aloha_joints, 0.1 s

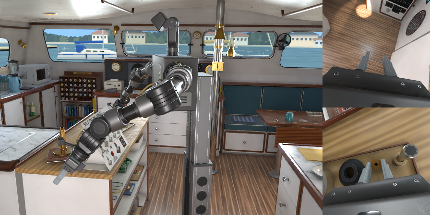R joints 52 73 -121 55 8 0 -53, 415 -810 27, 53 -31 -79, -51 -86 0, 28. L joints 86 71 -113 96 -24 -12 -81, 592 499 191, 63 -11 -77, -17 -99 0, 37. Torso joints 931. Camera 404 1560 707, -18 -96 -23, -98 18 1
[1.509, 1.247, -1.974, 1.684, -0.422, -0.218, -1.421, 0.34, 0.912, 1.266, -2.115, 0.958, 0.140, -0.002, -0.918, 0.25, 0.931]

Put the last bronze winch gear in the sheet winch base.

[1.508, 1.248, -1.974, 1.684, -0.421, -0.217, -1.422, 0.34, 0.968, 1.312, -2.113, 1.027, 0.099, -0.018, -0.960, 0.15, 0.931]
